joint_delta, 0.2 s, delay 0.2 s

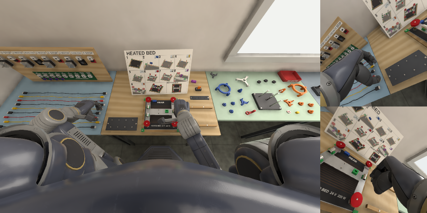R joints -11 -21 -23 127 -34 -64 32, 360 -92 121, 22 -1 -98, 98 -1 22, 0, tips 21 44 81, 17 48 125, 6 43 75, -10 40 66, -23 39 59. L joints 31 -3 17 129 28 -98 -37, 324 341 151, 0 0 -100, -100 1 0, 44, tips 15 -17 124, 24 -76 126, 6 -76 125, -10 -40 66, -22 -39 60. Torso joints 664. Base. Head 0 63. Camera 95 0 685, 45 0 -89, 0 -100 0

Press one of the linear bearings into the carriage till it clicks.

R499453517441401665590500t500500500i500500500m500500500r500500500l500500500 L500500500500500500500499t500500500i500500500m500500500r500500500l500500500 B500500500 E500500
